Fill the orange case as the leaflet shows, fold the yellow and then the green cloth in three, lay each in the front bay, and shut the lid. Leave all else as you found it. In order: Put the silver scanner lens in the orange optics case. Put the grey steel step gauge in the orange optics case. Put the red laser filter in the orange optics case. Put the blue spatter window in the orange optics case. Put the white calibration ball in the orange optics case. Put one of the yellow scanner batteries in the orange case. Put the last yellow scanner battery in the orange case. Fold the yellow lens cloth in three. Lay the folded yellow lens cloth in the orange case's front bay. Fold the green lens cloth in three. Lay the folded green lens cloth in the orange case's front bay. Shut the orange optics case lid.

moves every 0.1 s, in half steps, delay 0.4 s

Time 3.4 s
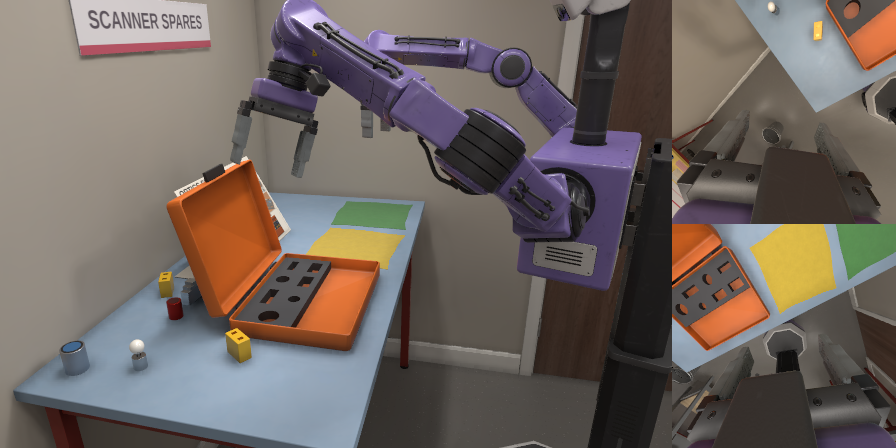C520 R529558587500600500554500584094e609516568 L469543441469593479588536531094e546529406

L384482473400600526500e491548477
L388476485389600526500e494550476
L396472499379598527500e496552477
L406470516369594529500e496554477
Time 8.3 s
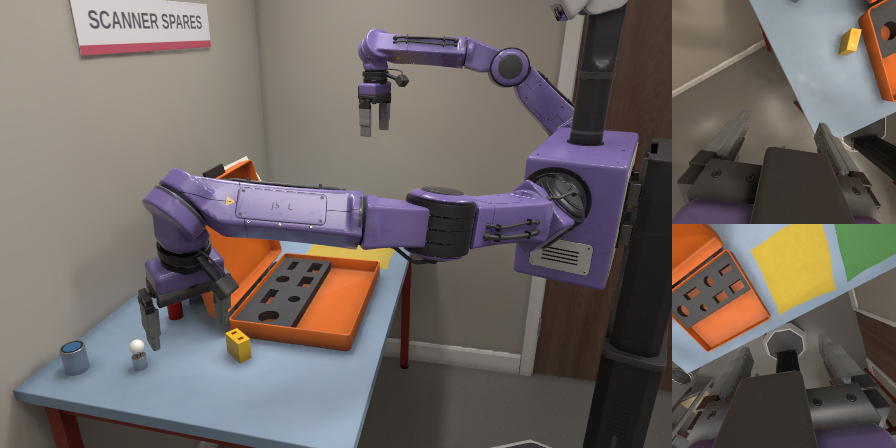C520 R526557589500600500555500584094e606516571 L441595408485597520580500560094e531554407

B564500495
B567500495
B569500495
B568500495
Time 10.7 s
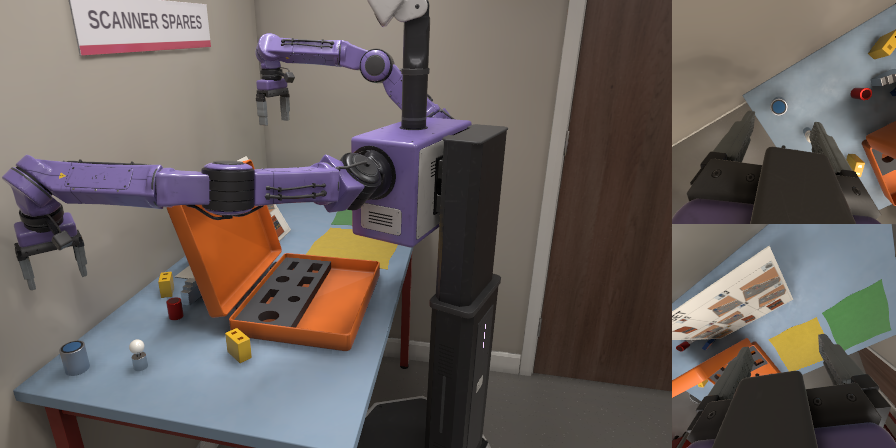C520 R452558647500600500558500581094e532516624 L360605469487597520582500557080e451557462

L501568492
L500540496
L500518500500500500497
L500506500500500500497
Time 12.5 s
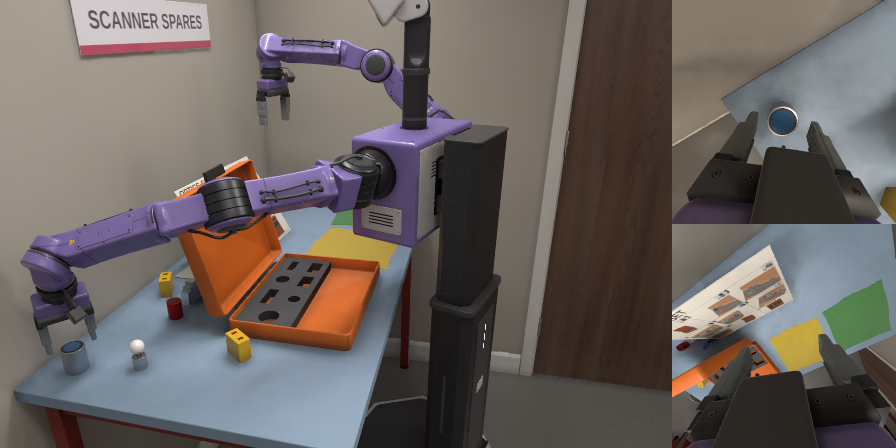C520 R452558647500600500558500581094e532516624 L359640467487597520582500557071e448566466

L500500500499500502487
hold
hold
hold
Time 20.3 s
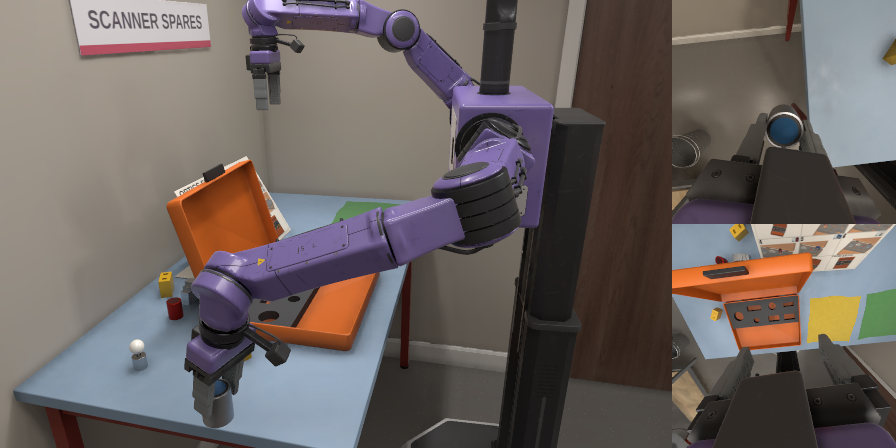C520 R459535565500600500519500598094e541493579 L451623405479597513553500585047e542542393

L513494642e447474531
L514494642503502499500
L514492642503504499500
L513492642
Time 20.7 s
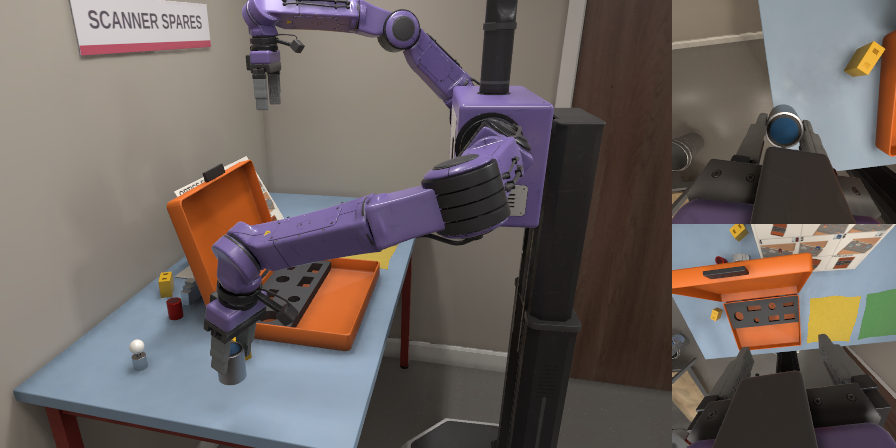C520 R459535565500600500519500598094e541492579 L452622425479597512554501584047e538540394

L513492642
L513492642500502500500e429468574
L513492642e431472581
L513492642500504500500e432478588
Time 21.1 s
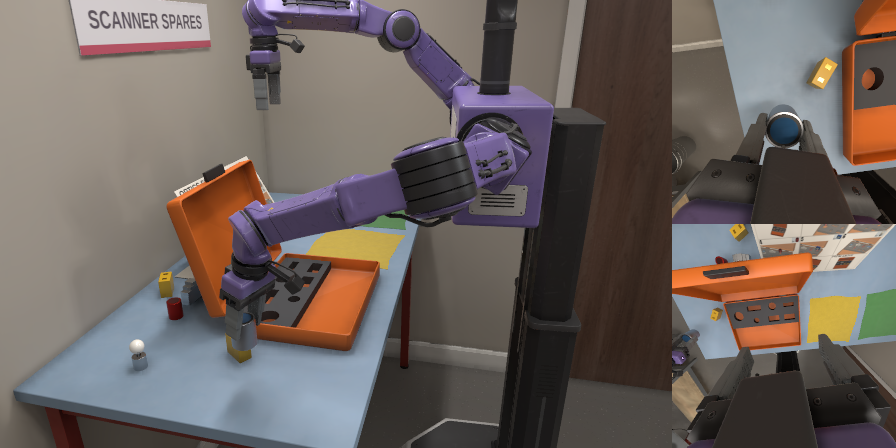C520 R459535565500600500519500598094e541492579 L454621452480597513555500584047e529535400

L513494642e437478594
L513500635e442486598
L511520613
L509542585
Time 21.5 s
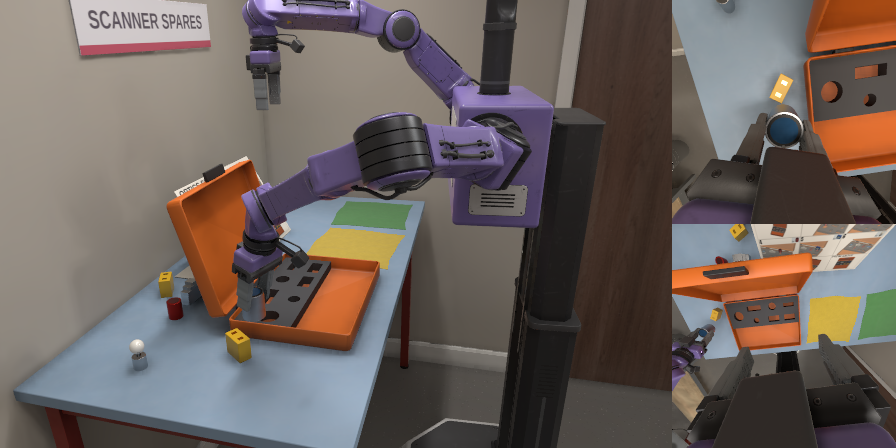C520 R459535566500600500519500598094e541493579 L455620475480597513556500583047e517529412

L505562549
L502574522
L500574504e484542520
L501566498e488538515
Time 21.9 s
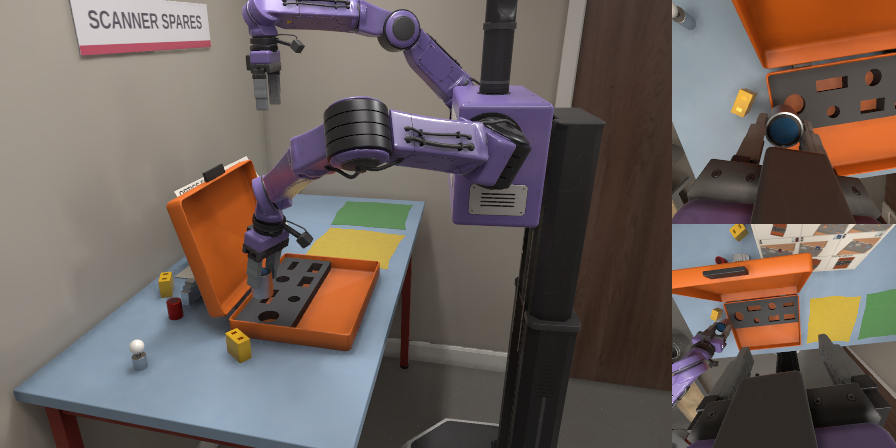C520 R459535566500600500519500598094e541492579 L457620497481597513557500582047e506526427

L499544497
hold
hold
L501500498
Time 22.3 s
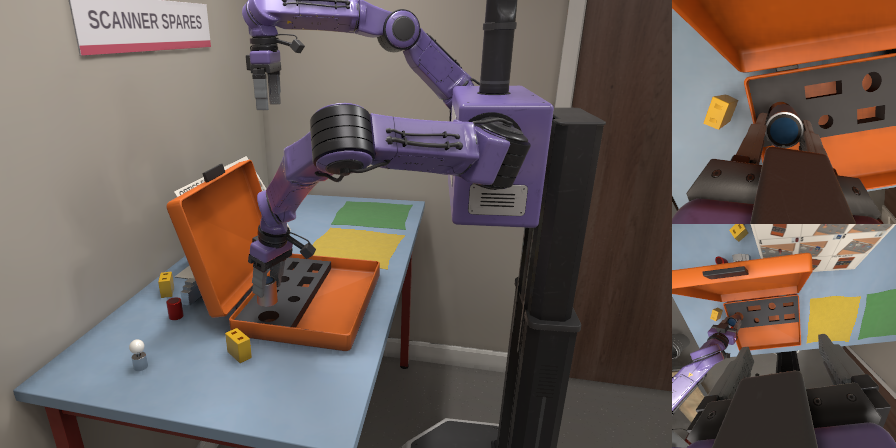C520 R459535566500600500519500598094e541492579 L457632503481597514557500582047e502531435

hold
hold
hold
hold
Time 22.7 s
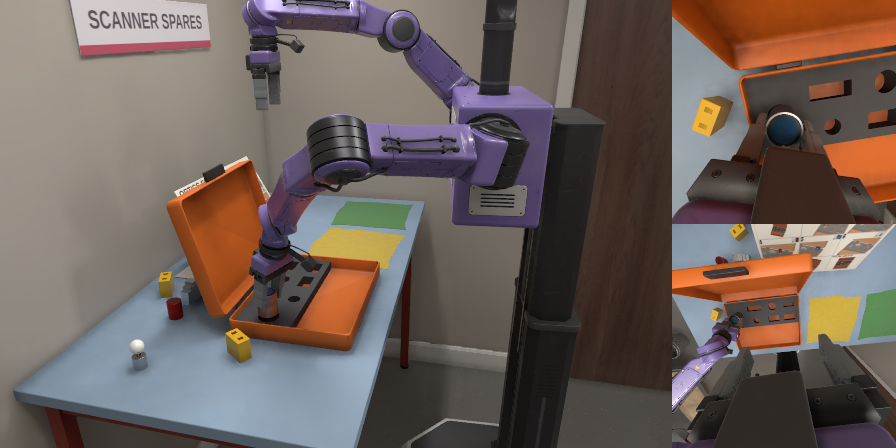C520 R459535566500600500519500598094e541493579 L457637503480597514557500582047e501534436

L501498496
L502500494
L502504494
L501510496
L501512498
L501514498
L500514500
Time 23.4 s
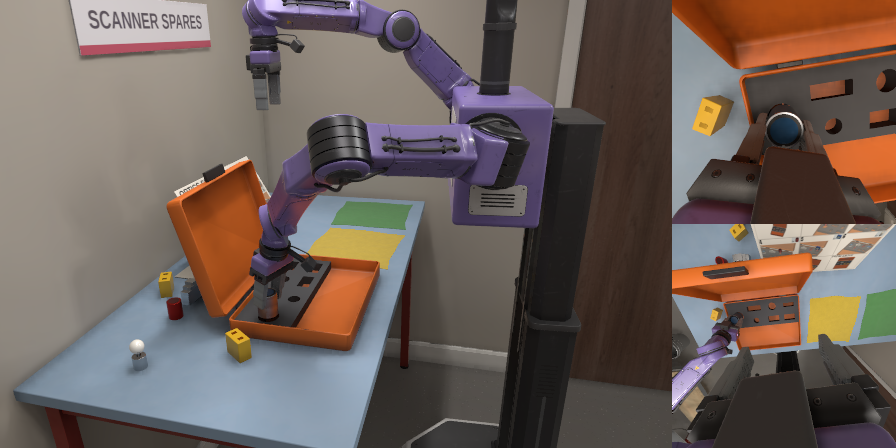C520 R459535566500600500519500598094e541493579 L457638502480597514557500582047e501534436

L502514501
L502514501
L502512501
L500512500
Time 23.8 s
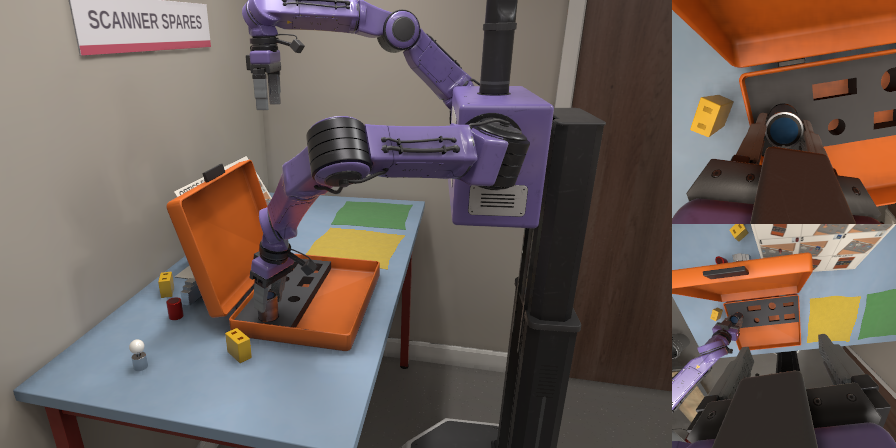C520 R459535566500600500519500598094e541493579 L457639502480597514557500582047e501535436

L500512500
L500514500
L500514500
hold
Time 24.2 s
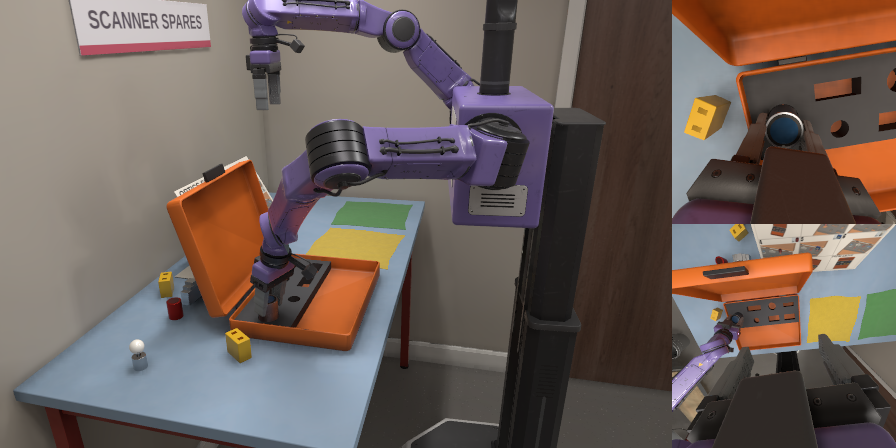C520 R459535566500600500519500598094e541493579 L458642502480597514557500582047e500536437

hold
hold
L502500501500502500510
L502500501500502500509
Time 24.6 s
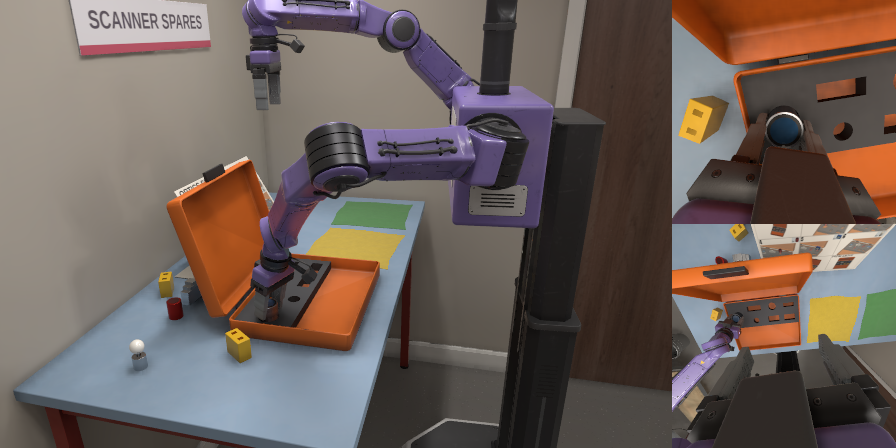C520 R459535566500600500519500598094e541493579 L457644502480597514557500582047e500538438

hold
hold
hold
hold
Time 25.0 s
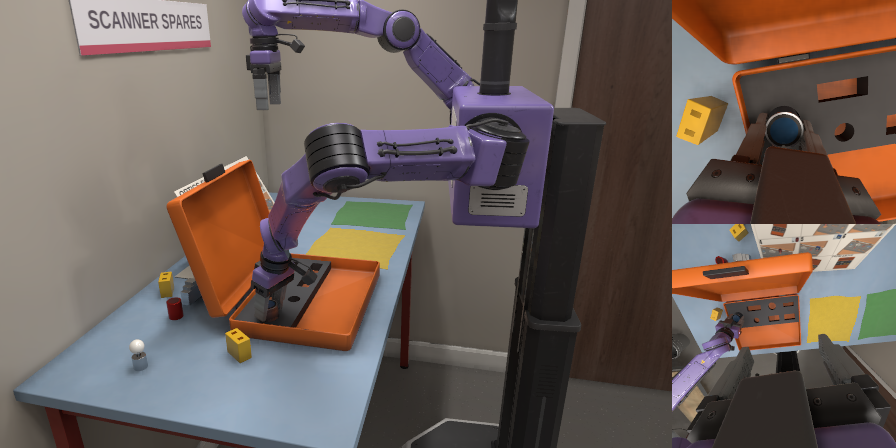C520 R459535566500600500519500598094e541493579 L458645502480597514557500582056e500538438

L500496500
L500474500e504490489
L500446500e509472482
L499412497e516458470
L500392494e522446464
L497398486502506501500e527458452
L496420477506514502500e529474447
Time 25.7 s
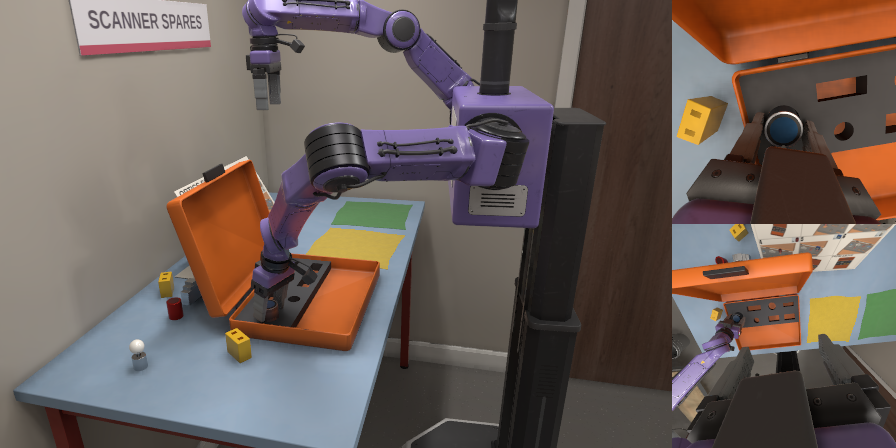C520 R459535566500600500519500598094e541493579 L458645502481597514558500582056e500538437

L494448472511524504500
L492468469516534504500
L493482467519540505500
L492490465519542505497
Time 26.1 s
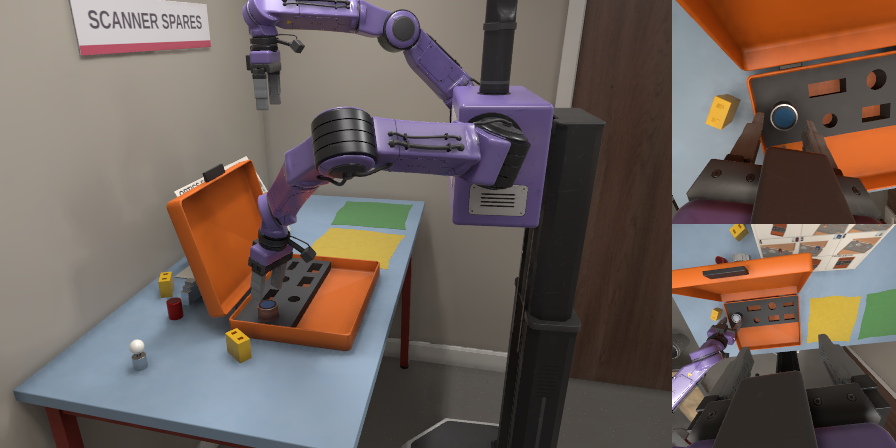C520 R459535566500600500519500598094e541492579 L457631501480597514558500582056e503530432

L493496461519542505500
L492496459519542505500
L493500457519544505500
L493500457519544505500
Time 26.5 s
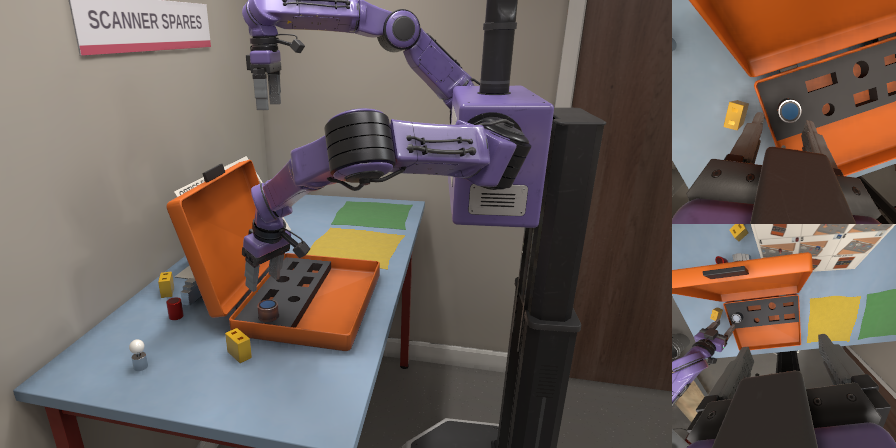C520 R459535566500600500519500598094e541492579 L456622496481595525571496570056e509531421

L493500457521544508500
L493498457521542508497
L494498455521542508500
L496498456519544505500
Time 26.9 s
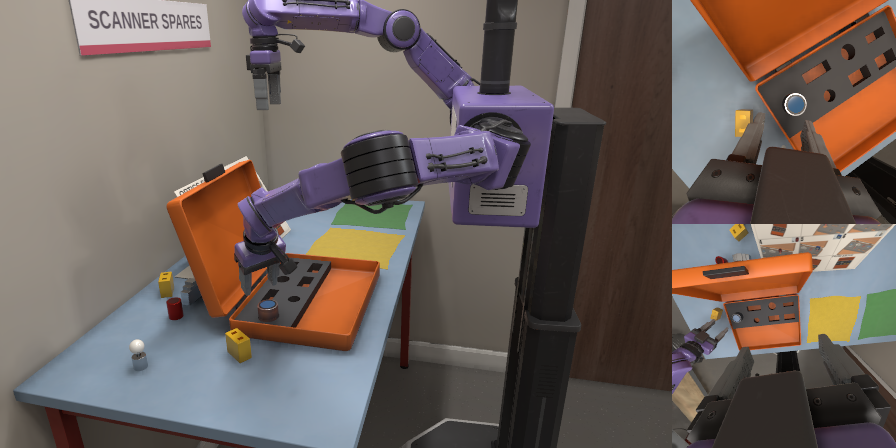C520 R459535566500600500519500598094e541492579 L455621490486591539586491551053e515537412

L496498456519544505500
L496498456519544505500
L494498455521544506500
L496498456521544506500
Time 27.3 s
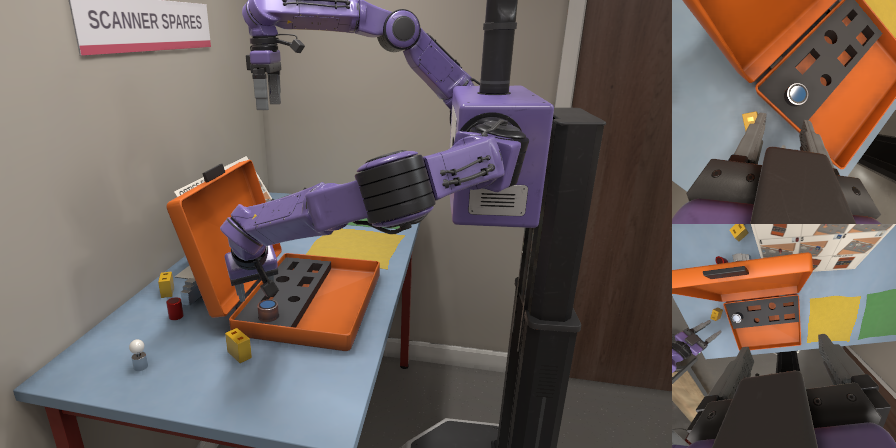C520 R459535565500600500519500598094e541492579 L454621483494585552596491528050e519542407

L496498454521542508500
L496498454521542508500
L497498456519540507500
L497498463518534505500
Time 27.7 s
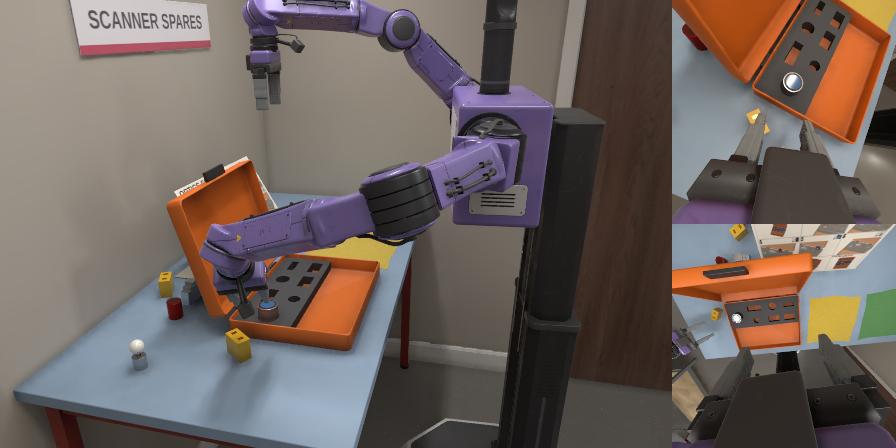C520 R459535566500600500519500598094e541492579 L454621475505579561600492502050e520546406

L499498474512524502500
L498498489
hold
hold
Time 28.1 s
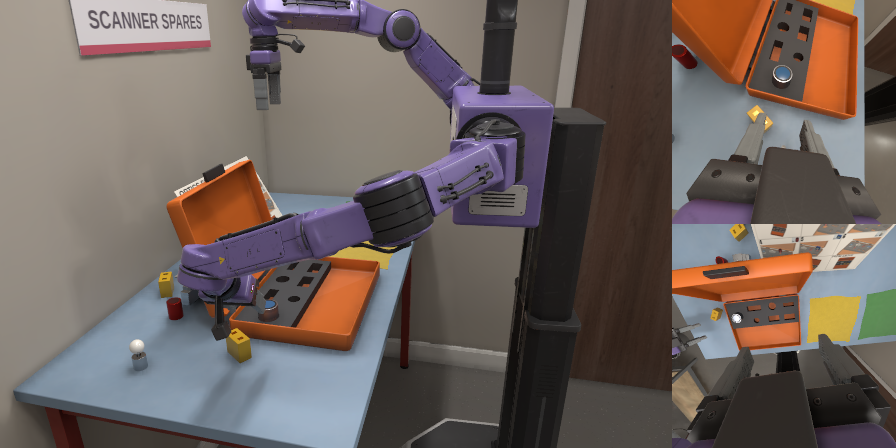C520 R459535565500600500519500598094e541492579 L453620468517572567597497477050e518549408

hold
L500500500
B507500499
B518500498
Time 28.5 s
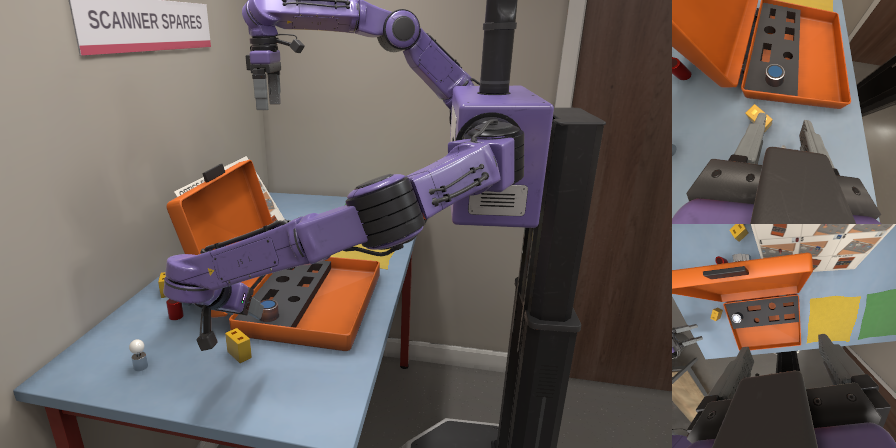C520 R459535565500600500519500598094e541492579 L453620464524569568595500467050e516551411

B531500496
L490506503498500499500 B542500494
B552500493
L495504502 B558500492
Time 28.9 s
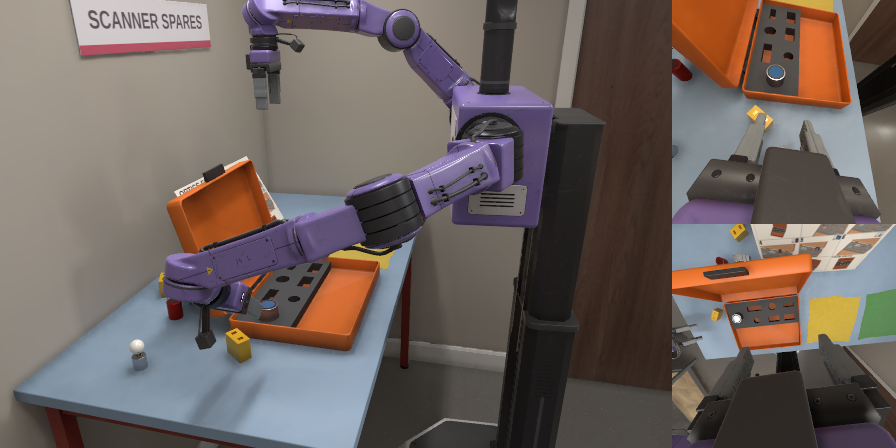C520 R458534566500600500519500598094e540492579 L452620465523569568594500467050e515551411

B562499491
B563499490
B561499493
B556500494
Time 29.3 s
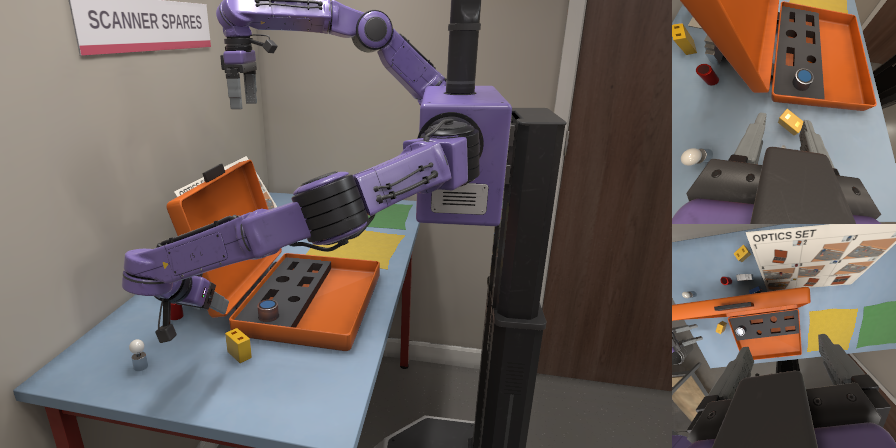C520 R439535572500600500521500598094e524492583 L431620471525570568594500466050e497551415

B549500494
B540500494
B528500495
B515500498
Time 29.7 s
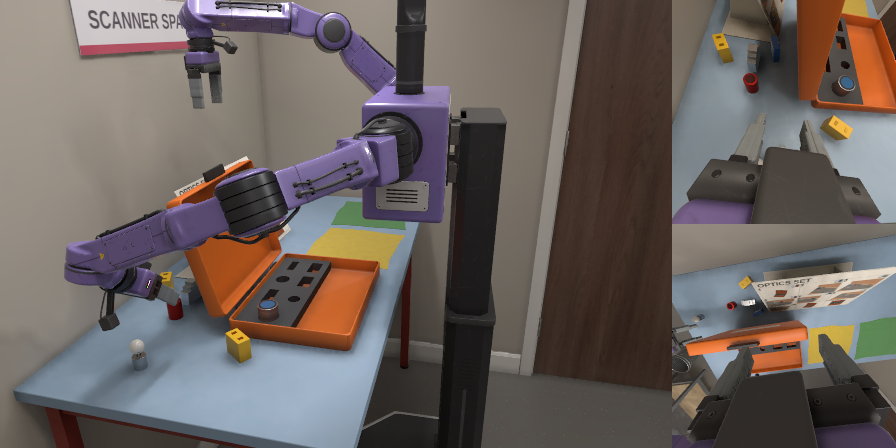C520 R414535582500600500523500597094e500492590 L403621481527570567593500463050e468550424

hold
hold
L505496498
hold
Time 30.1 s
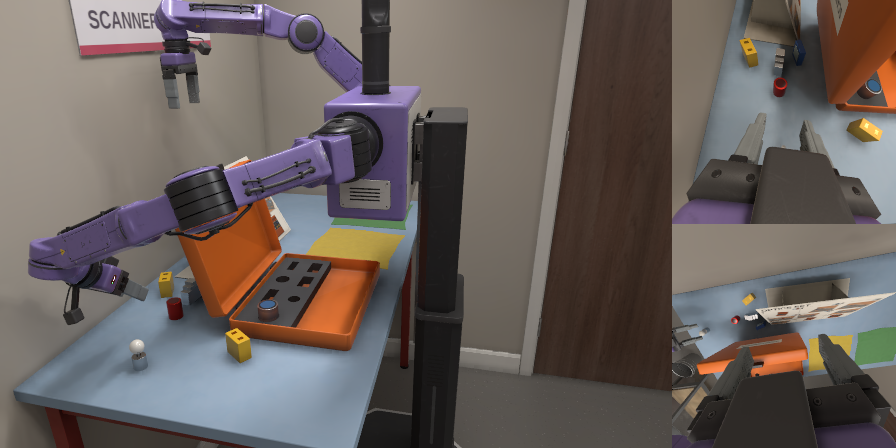C520 R399535588501600500525500597094e484492595 L387621487528570566592500462050e449550429

hold
hold
hold
hold
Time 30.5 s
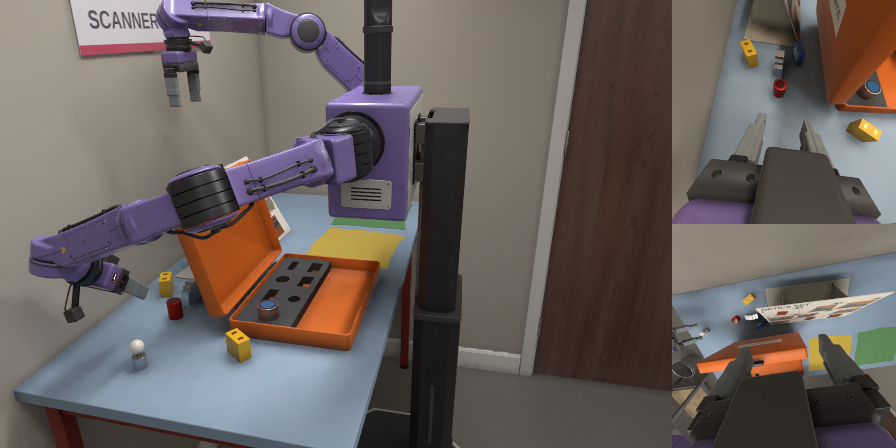C520 R401534587500600500525500597094e483492596 L388620487527570566592500462050e448550429

L509504523
L513512550500498500500
L522522583
L529526605
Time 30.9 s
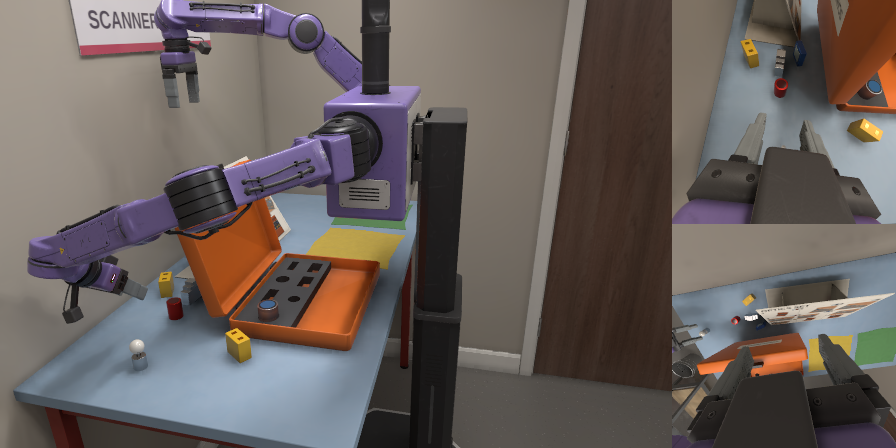C520 R400535588500600500525500597094e483492596 L388621487528570566592500462050e448550429

L534528618497496501500
L537530623
L537530623499496502500
L539530624e475516542
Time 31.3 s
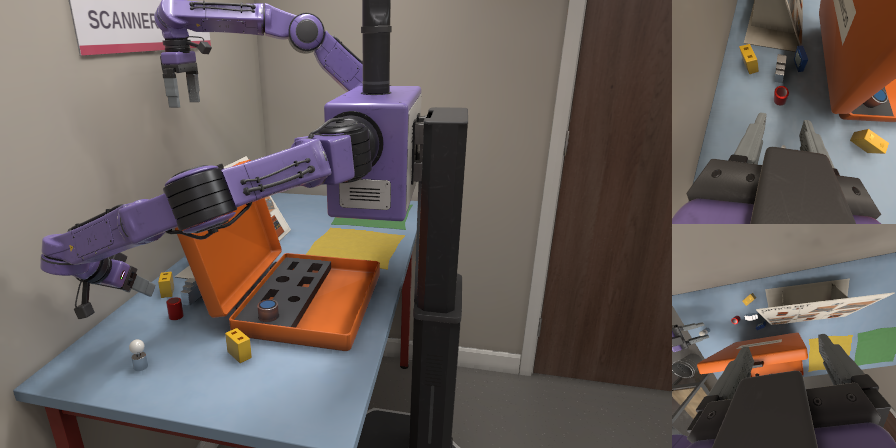C520 R400535587500600500525500597094e483492596 L390623496527569567593500462050e447551430

L537530623500496500500e477518545
L534528620
L530524601499496502500
L523518579
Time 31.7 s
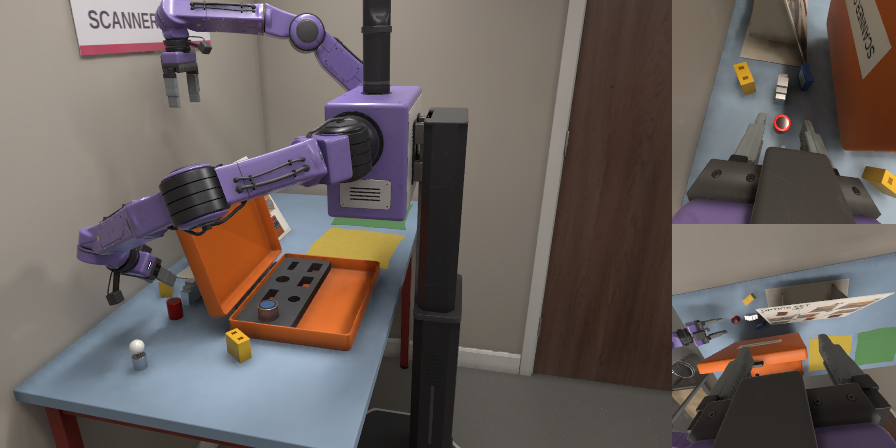C520 R400535588500600500525500597094e483492596 L395628516526570566593500464050e443551435

L515512546
hold
L502502507
hold
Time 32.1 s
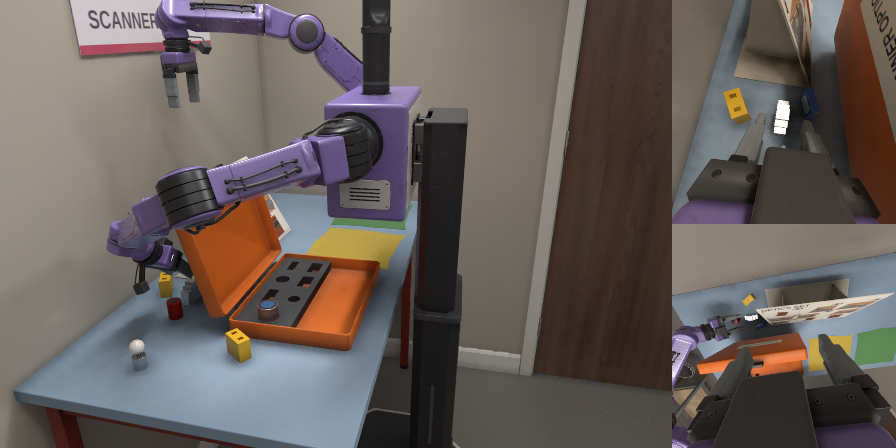C520 R400535588500600500525500597094e483493596 L400632534525571566594500465050e439554443

hold
hold
L503514503
L506528507
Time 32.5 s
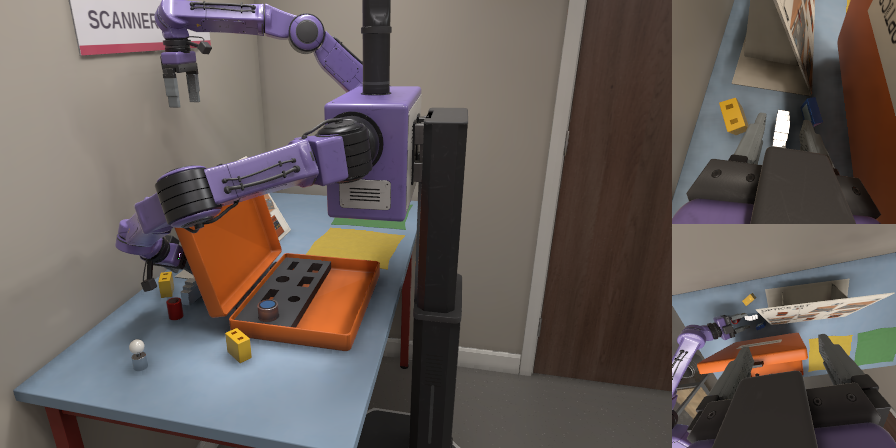C520 R400535588500600500525500597094e482493596 L402633538524571567594500466050e438555446

L509542510
L508548512500498500500
L508546512
L508540512
L506526507
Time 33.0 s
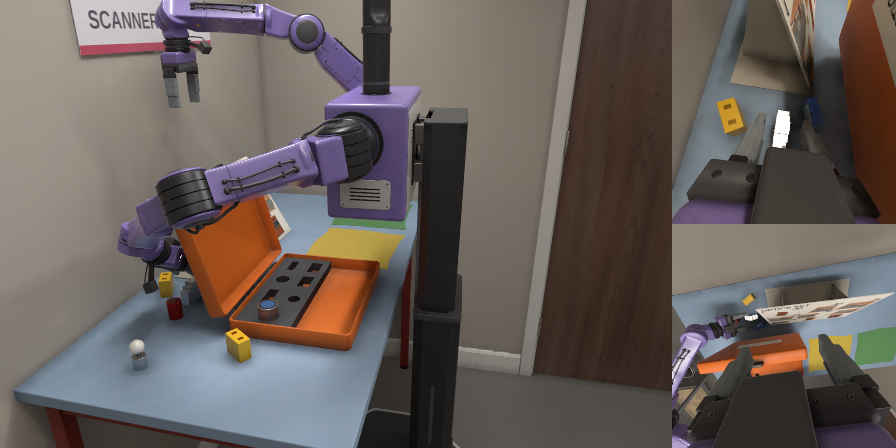C520 R400535588500600500525500597094e482493596 L402636539524571567594500466050e437556447

L503514503
hold
L500500500500500500484
L500500500
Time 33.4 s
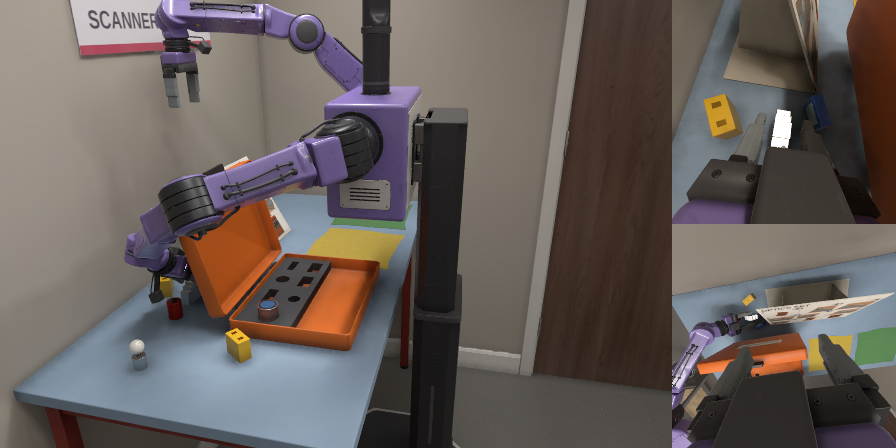C520 R400535588500600500525500597094e482493596 L403643541523571567594500467050e437560450

hold
hold
L500500500500500500483
hold
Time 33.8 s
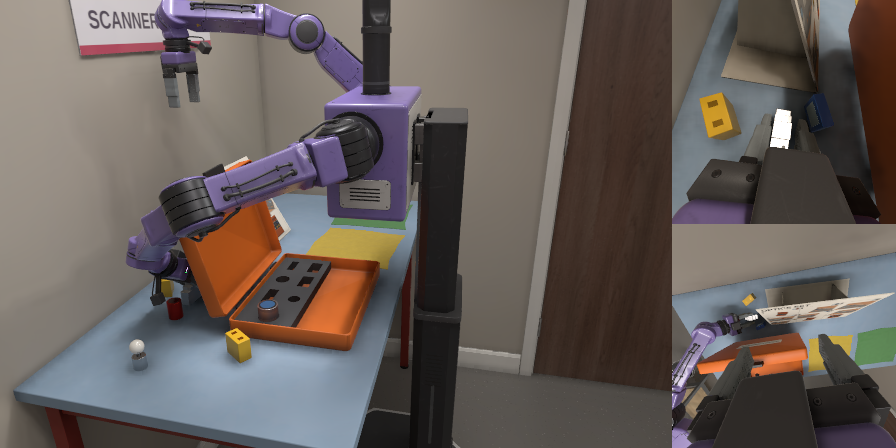C520 R400535588500600500525500597094e482493596 L404644541523571567594500467034e437561451

hold
hold
hold
L502500501500500500490
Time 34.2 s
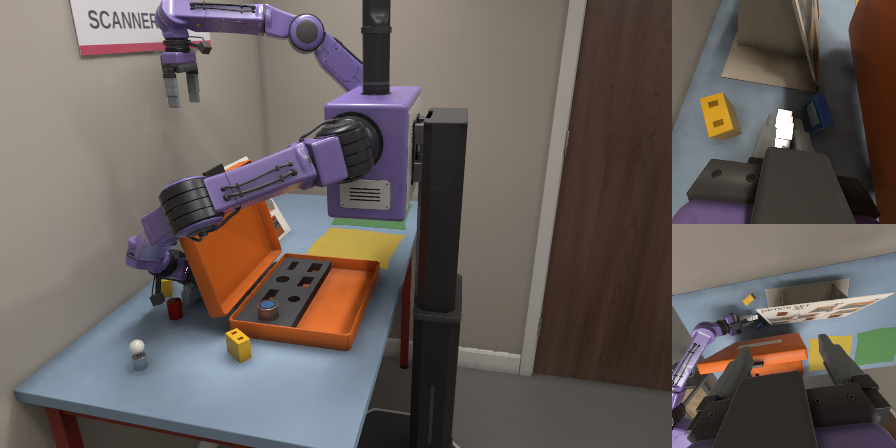C520 R400535588500600500525500597094e482493596 L403644541523571567594500467023e437561451

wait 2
L497472501
L491440501
L479402494
L473382475e505446464
L470398437
L469426402
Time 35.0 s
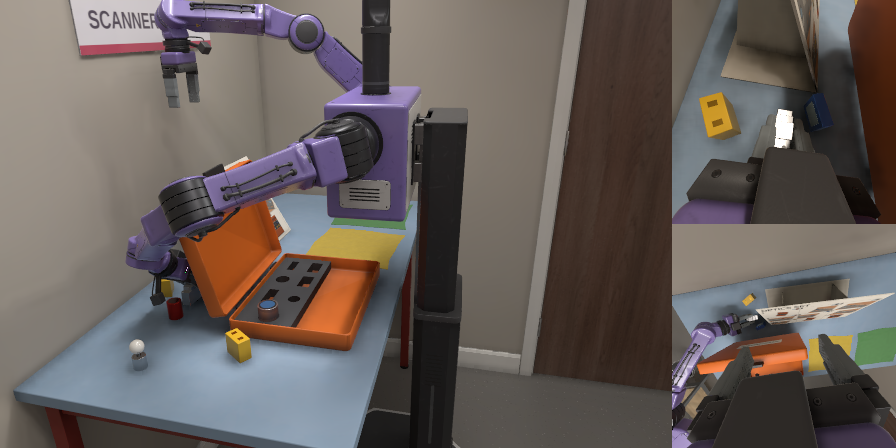C520 R400535588500600500525500597094e482493596 L403643541524571567594500467024e437560451

L466456376
L466474363
L466482359
L470484358
